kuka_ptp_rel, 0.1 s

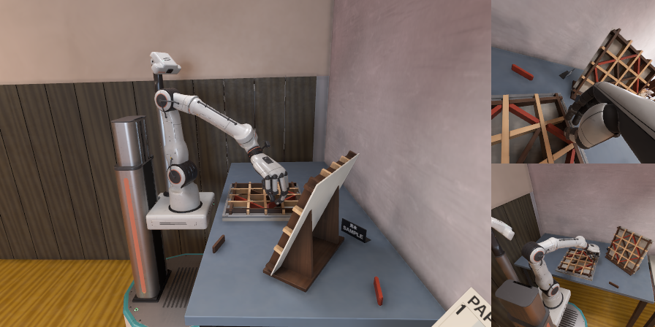R joints 22 -12 129 -43 33 41, 505 -226 79, 6 -6 -100, 69 -72 8, 13, tips 21 49 177, 34 84 178, 9 84 178, -14 58 93, -30 55 84. Torso joints 350. Base. Camera 428 -1278 554, -4 96 -29, 100 3 -3

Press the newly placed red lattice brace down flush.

PTP_REL {A1 0.02, A2 0.24, A3 0.38, A4 -0.54, A5 -0.59, A6 0.93}
GRIP(13.2)
